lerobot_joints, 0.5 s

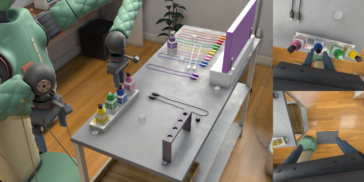R joints 110 82 -85 128 107 -107 49, 523 -444 287, 0 0 -100, 0 -100 0, 110. L joints 117 41 -112 134 102 -74 77, 525 87 138, 0 0 -100, -19 -98 0, 30. Torso joints 569. Base. Camera 1051 -1091 998, -29 76 -58, 95 32 -4
{"right_j1.pos": 109.7, "right_j2.pos": 81.9, "right_j3.pos": -84.9, "right_j4.pos": 127.6, "right_j5.pos": 107.4, "right_j6.pos": -107.4, "right_j7.pos": 48.6, "right_grip.pos": 100, "left_j1.pos": 117.3, "left_j2.pos": 40.5, "left_j3.pos": -112.2, "left_j4.pos": 134.0, "left_j5.pos": 102.4, "left_j6.pos": -73.5, "left_j7.pos": 77.0, "left_grip.pos": 27, "t1.pos": 568.8, "forward.pos": 0.0, "left.pos": 0.0, "turn_left.pos": 0.0}

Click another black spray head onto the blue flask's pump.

{"right_j1.pos": 109.6, "right_j2.pos": 81.9, "right_j3.pos": -85.0, "right_j4.pos": 127.7, "right_j5.pos": 107.4, "right_j6.pos": -107.3, "right_j7.pos": 48.5, "right_grip.pos": 100, "left_j1.pos": 115.9, "left_j2.pos": 40.3, "left_j3.pos": -112.9, "left_j4.pos": 134.1, "left_j5.pos": 100.5, "left_j6.pos": -72.8, "left_j7.pos": 77.6, "left_grip.pos": 27, "t1.pos": 569.1, "forward.pos": -0.1, "left.pos": 0.1, "turn_left.pos": 0.0}
